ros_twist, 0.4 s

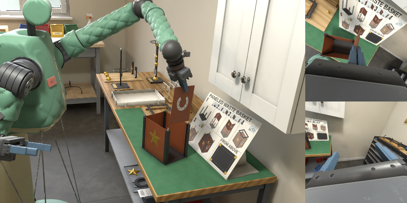R 346 -628 340, 100 3 -7, 6 -91 42, 110. L 786 -78 379, 35 31 -89, 66 -75 0, 2. Camera 726 -1423 846, -6 93 -37, 100 8 5

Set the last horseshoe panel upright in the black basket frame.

right_twist: {linear: {x: 0.000, y: 0.000, z: 0.000}, angular: {x: 0.00, y: 0.00, z: 0.00}}
right_gripper: {position: 0.110}
left_twist: {linear: {x: 0.000, y: 0.002, z: -0.023}, angular: {x: 0.00, y: 0.00, z: 0.00}}
left_gripper: {position: 0.000}
